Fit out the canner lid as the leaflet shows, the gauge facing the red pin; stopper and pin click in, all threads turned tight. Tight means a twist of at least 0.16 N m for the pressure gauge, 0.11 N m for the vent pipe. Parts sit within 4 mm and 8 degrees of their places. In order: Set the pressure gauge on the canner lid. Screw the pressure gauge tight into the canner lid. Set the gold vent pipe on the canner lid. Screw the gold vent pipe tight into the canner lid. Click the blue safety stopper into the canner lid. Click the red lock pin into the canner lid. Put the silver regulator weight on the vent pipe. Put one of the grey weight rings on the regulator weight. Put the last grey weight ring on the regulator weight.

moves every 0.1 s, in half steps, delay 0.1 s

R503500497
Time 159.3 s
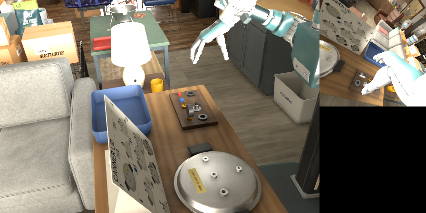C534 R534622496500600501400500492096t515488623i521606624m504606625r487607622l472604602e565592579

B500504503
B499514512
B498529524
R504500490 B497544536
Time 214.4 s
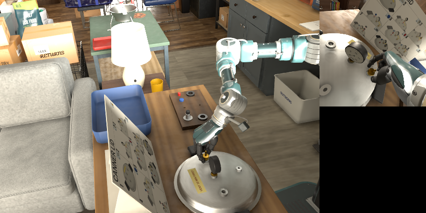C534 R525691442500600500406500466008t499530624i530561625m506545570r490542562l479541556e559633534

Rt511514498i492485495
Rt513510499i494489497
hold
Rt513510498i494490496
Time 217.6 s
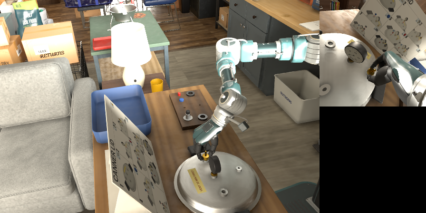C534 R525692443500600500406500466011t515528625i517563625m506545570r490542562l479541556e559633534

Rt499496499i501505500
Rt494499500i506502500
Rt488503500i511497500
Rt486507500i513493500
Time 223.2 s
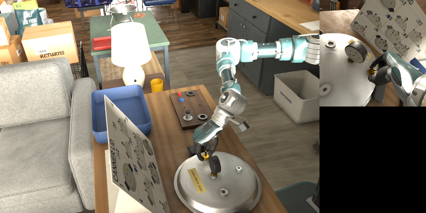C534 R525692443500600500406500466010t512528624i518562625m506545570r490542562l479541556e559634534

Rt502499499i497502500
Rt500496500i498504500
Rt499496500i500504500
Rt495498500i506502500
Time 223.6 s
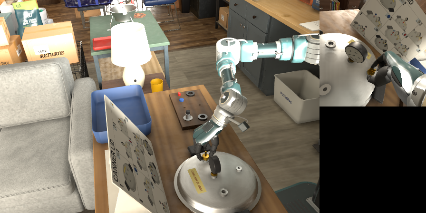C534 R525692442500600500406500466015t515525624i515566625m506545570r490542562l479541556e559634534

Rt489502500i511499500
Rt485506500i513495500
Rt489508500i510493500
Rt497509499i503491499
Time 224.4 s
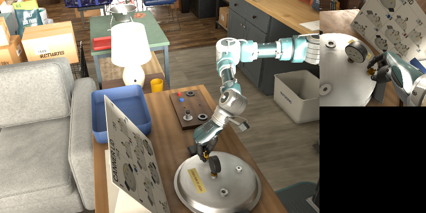C534 R525692442500600500406500466002t502534624i528557625m506545570r490542562l479541556e559634534

Rt513510498
Rt513511497i494489495
Rt513512496i494488495
Rt513513496i494488495
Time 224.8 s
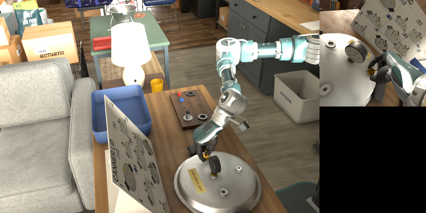C534 R525692443500600500406500466007t506530625i524560626m506545570r490542562l479541556e559634534

Rt513515495i495487494
Ri496486495
Rt510517495
Rt503500499i497501500
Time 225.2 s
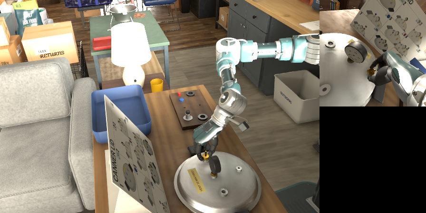C534 R525692443500600500406500466010t513528625i517562626m506545570r490542562l479541556e559634534

Rt501497499i499504499
Rt500496499i500505499
Rt497497500i503503500
Rt491500500i509500500
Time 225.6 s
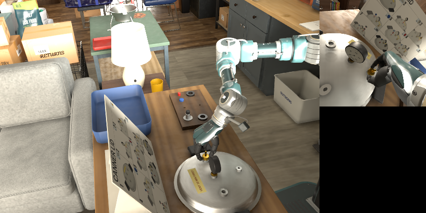C534 R525692442500600500406500466017t514525624i516567625m506545570r490542562l479541556e559634534

Rt486505500i513495500
Rt486508500i512493500
Rt494509500i506492500
Rt503511499i498489498
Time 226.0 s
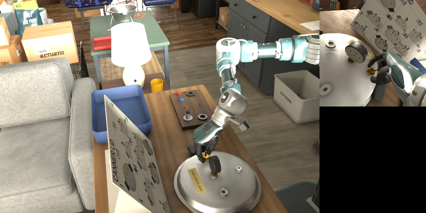C534 R525692442500600500406500466007t499531624i531561625m506545570r490542562l479541556e559634534

Rt511514498i493486496
Rt511514498i492486495
Rt513509499i494490496
Ri494490496
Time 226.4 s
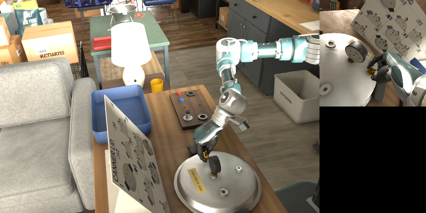C534 R525692442500600500406500466002t501534624i527557625m506545570r490542562l479541556e559634534

Rt514510498
Rt514511497i494489495
Rt514513496i494488495
Rt513514495i494488494
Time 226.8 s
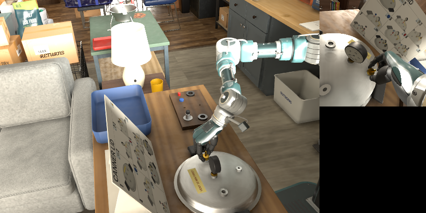C534 R525692443500600500406500466008t507530625i523560626m506545570r490542562l479541556e559633534

Rt512515495i495486495
hold
Ri499485495
Rt502498499i499502499
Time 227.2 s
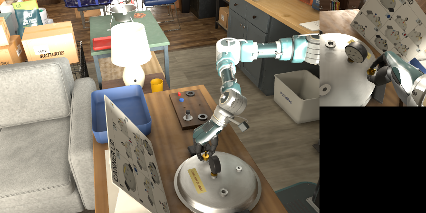C534 R525692443500600500406500466011t515528625i516563626m506545570r490542562l479541556e559634534

Rt501496499i500505499
R503500497t498496500i501504500
Rt493499500i506502500
Rt487503500i511497500
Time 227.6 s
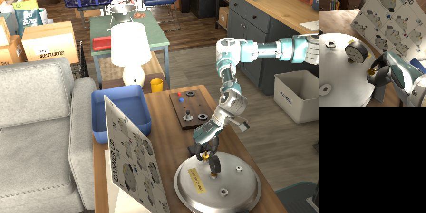C534 R525692442500600500406500466017t513524624i517567625m506545570r490542562l479541556e559634534

Rt486507500i514494500
Rt490508500i509493500
Rt500510500i502491499
Rt508513499i494487497
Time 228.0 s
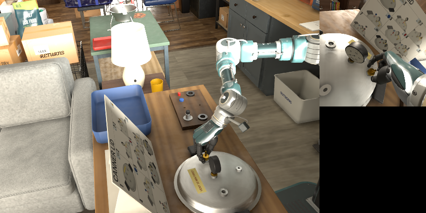C534 R525692442500600500406500466007t499531624i530561625m506545570r490542562l479541556e559634534

Rt512514498i492485496
Rt513510499i494490497
Rt513509498i495490496
Rt514510498i495490495
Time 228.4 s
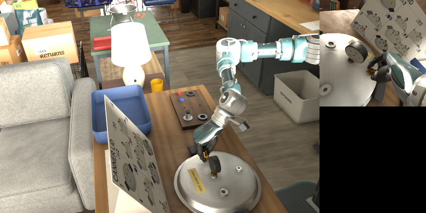C534 R525692442500600500406500466003t502533625i527557626m506545570r490542562l479541556e559634534

Rt513511497i494489495
Rt513513496i494489495
Rt513514496i494488495
Rt513515495i495487495
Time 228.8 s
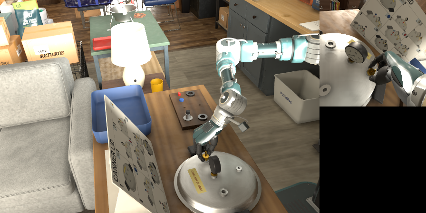C534 R525692442500600500406500466009t508529625i522560626m506545570r490542562l479541556e559634534

hold
Rt510517495
Rt503500499i498502499
Rt501497499i499505499
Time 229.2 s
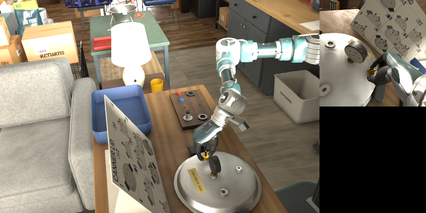C534 R525692443500600500406500466012t515527625i516563626m506545570r490542562l479541556e559634534

Rt500497499i499505500
Rt496498500i504503500
Rt490501500i510499500
Rt486505500i513495500
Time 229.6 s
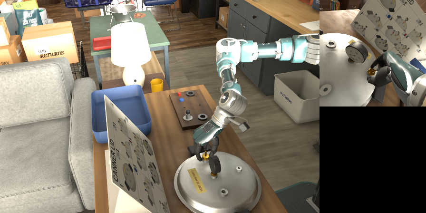C534 R525692442500600500406500466016t510524624i520567625m506545570r490542562l479541556e559634534

Rt487507500i511493500
Rt495509500i504492500
Rt505512499i497489498
Rt512515498i493485496
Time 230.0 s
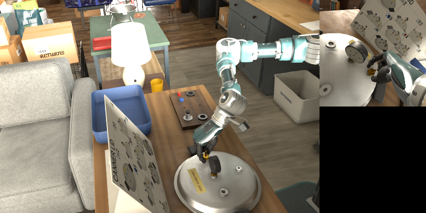C534 R525692442500600500406500466005t499532624i530559625m506545570r490542562l479541556e559634534

Rt514510499i494489496
Ri494490496
Rt513510498
Rt513511497i494489495
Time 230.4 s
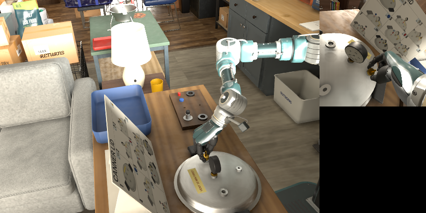C534 R525692442500600500406500466005t504532625i527558626m506545570r490542562l479541556e559634534

Rt513512497i494489495
Rt513513496i494488495
Rt513515495i495488494
Rt512516495i496487495
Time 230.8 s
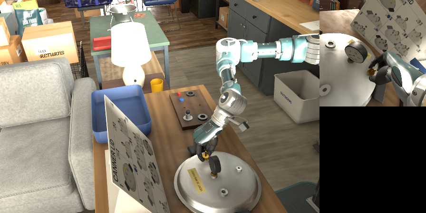C534 R525692442500600500406500466009t509529625i521561626m506545570r490542562l479541556e559634534

Ri497486495
Rt504500499i496501500
Rt502498499i498503500
Rt501496500i499505500
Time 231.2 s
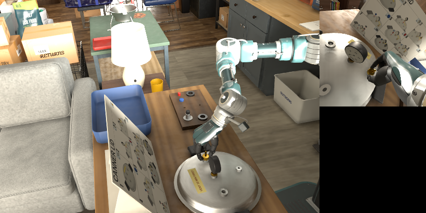C534 R525692442500600500406500466012t514527624i515563626m506545570r490542562l479541556e559634534

Rt498497500i502503500
Rt493500500i508501500
Rt487504500i512497500
Rt486507500i513493500
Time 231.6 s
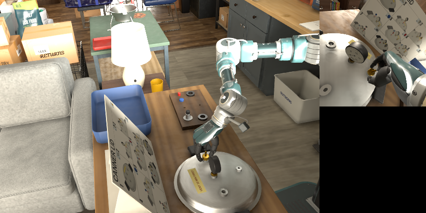C534 R525692442500600500406500466015t507525624i523566626m506545570r490542562l479541556e559634534

Rt492508500i508492500
Rt501511499i500490498
Rt510514498i494487496
Rt512515498i492486495
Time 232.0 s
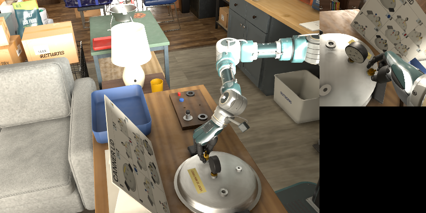C534 R525692442500600500406500466003t500533624i529557625m506545570r490542562l479541556e559634534

Rt513509499i494490496
Rt513509499i494490496
Rt513510498
Rt513511497i494489495
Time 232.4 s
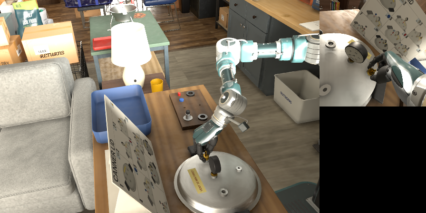C534 R525692442500600500406500466005t504532625i526558626m506545570r490542562l479541556e559634534

Rt514513496i494489495
Rt513514495i494488494
Rt512515495i495487495
Rt511516495
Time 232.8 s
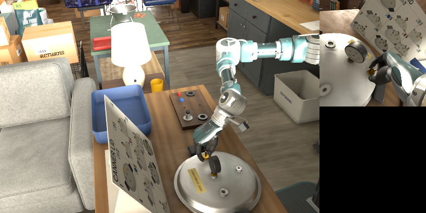C534 R525692442500600500406500466010t510528625i519561625m506545570r490542562l479541556e559634534

hold
Rt502499500i498502500
Rt501496499i499505500
Rt500496499
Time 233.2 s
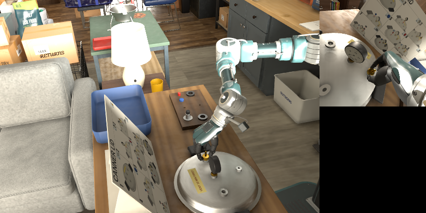C534 R525692442500600500406500466014t514526625i515565626m506545570r490542562l479541556e559634534

R503500500t495498500i505502500
Rt489502500i511498500
Rt486506500i514495500
Rt489508500i510493500
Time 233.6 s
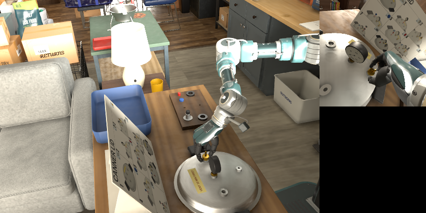C534 R525692442500600500406500466014t504526624i526564626m506545570r490542562l479541556e559634534

Rt497510500i503492499
Rt507513499i496488497
Rt512515498i493485495
Rt513509499i493489496
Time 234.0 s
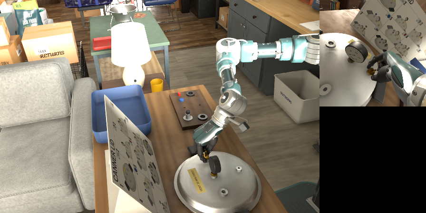C534 R525692443500600500406500466001t502535624i529556625m506545570r490542562l479541556e559634534

Rt513509499
Rt513509498
Rt513511497i495489495
Rt513512496i494489495
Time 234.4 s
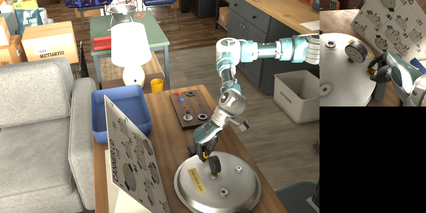C534 R525692443500600500406500466005t504532625i526558626m506545570r490542562l479541556e559634534

Rt513513495i494488494
Rt512514495i494487494
Rt511516495i496486495
Rt510517495
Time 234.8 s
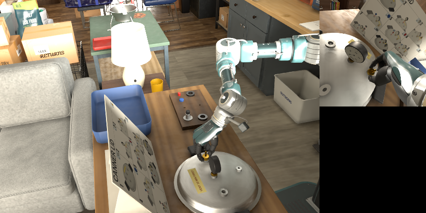C534 R525692443500600500406500466010t511528624i519562625m506545570r490542562l479541556e559634534

Rt503500500i497501500
Rt502497500i499503500
Rt501496500i500504500
Rt497497499i503503499
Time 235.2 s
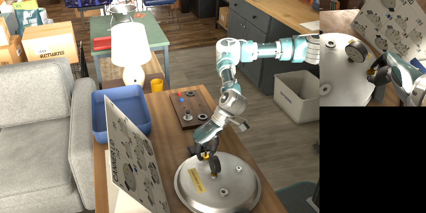C534 R525692442500600500406500466014t515526625i515565626m506545570r490542562l479541556e559634534

Rt491500500i509500500
Rt486505500i513496500
Rt486507500i512493500
Rt494509499i506492499
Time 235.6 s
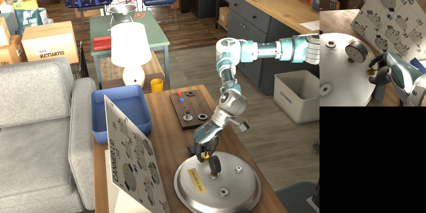C534 R525692442500600500406500466011t501528625i529563626m506545570r490542562l479541556e559634534

Rt503511499i498489498
Rt510514498i493486496
Rt511514498i492486496
Rt513509499i494490496
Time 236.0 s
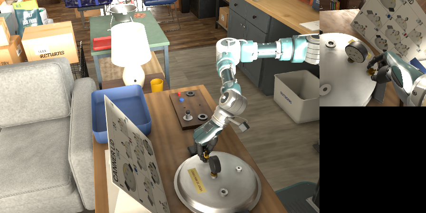C534 R525692443500600500406500466002t501534624i528556625m506545570r490542562l479541556e559634534

hold
Rt514510498i495490495
Rt514511497i494489495
Rt513512496i493488495
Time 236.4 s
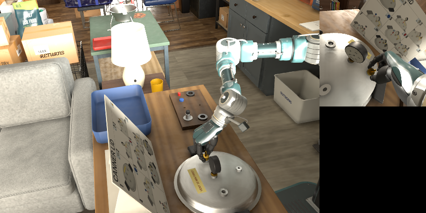C534 R525692443500600500406500466005t505532625i526559625m506545570r490542562l479541556e559634534

Rt513514495
Rt512515495i496486495
Ri498486495
Rt509517495
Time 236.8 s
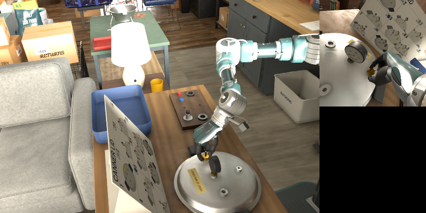C534 R525692443500600500406500466011t513528625i518562626m506545570r490542562l479541556e559634534

Rt502499499i497503499
Rt500496499i498505499
Rt498496500i500504500
Rt493498500i506502500
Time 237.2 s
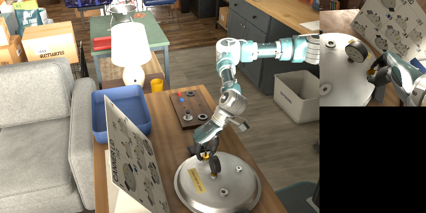C534 R525692442500600500406500466016t514525624i516566625m506545570r490542562l479541556e559634534

Rt488503500i512497500
Rt486507500i513494500
Rt491508500i509492500
Rt499510500i501491499
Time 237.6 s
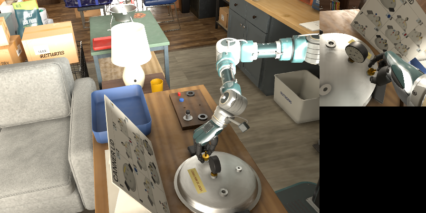C534 R525692442500600500406500466009t500530624i530562625m506545570r490542562l479541556e559634534

Rt508513499i495487497
Rt512514498i493485495
Rt513509499i494489497
Ri494490496
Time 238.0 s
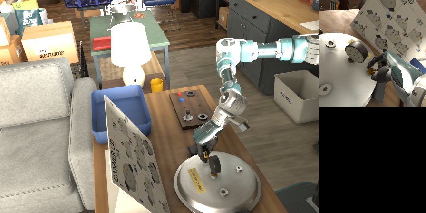C534 R525692443500600500406500466002t502534624i529556625m506545570r490542562l479541556e559634534

Rt513510498i493490495
Rt513511497i493489495
Rt513512496
Rt513514495i494488494
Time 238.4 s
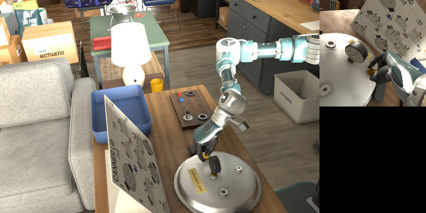C534 R525692442500600500406500466007t506530625i524560626m506545570r490542562l479541556e559634534

Rt512515495
Rt511516495i496486495
hold
Rt502500499i497501500
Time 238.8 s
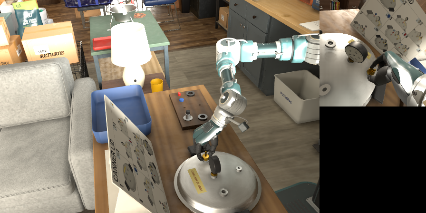C534 R525692443500600500406500466011t514528625i517563626m506545570r490542562l479541556e559634534

Rt500496499i499504499
Ri500504499
Rt496498500i505503500
Rt490501500i510499500
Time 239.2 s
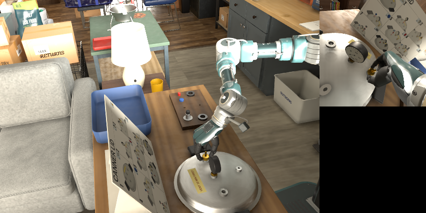C534 R525692442500600500406500466016t514525624i517567625m506545570r490542562l479541556e559634534

Rt486505500i513495500
R501500499t487507500i511493500
Rt495509500i504492500
Rt505512499i497489498
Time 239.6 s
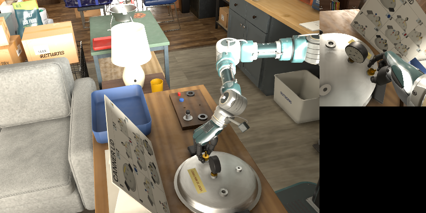C534 R525692442500600500406500466007t499531624i530560625m506545570r490542562l479541556e559634534

Rt512515498i493485496
Rt514510499i494489496
Ri494490496
Rt513509499
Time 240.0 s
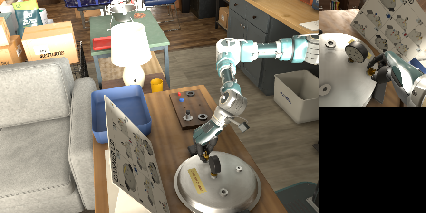C534 R525692443500600500406500466002t502534624i528557625m506545570r490542562l479541556e559634534

Rt513511497i494489495
Rt513512497i494489495
Rt514513496i494488495
Rt513514495i494488494
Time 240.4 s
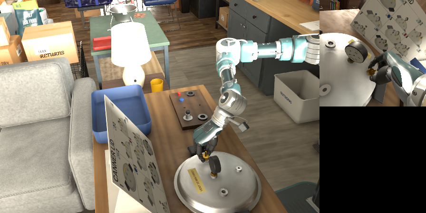C534 R525692442500600500406500466008t507530625i523560626m506545570r490542562l479541556e559634534

Rt512515495
Rt511517495i497486495
Rt504500499i497501500
Rt503498499i499503500
